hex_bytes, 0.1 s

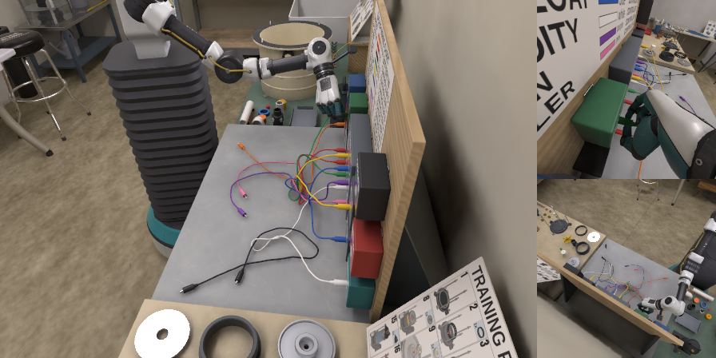R 207 629 1045, 41 91 -10, -23 -1 -97, 2, tips 14 35 106, 18 59 109, 7 45 63, -10 43 55, -22 42 51. Base. Camera 1583, -3 64 77, 100 5 0

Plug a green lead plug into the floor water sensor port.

7EE8017ED800800800E7E7FE7E28028018297F980080080080880280F800800800800800800
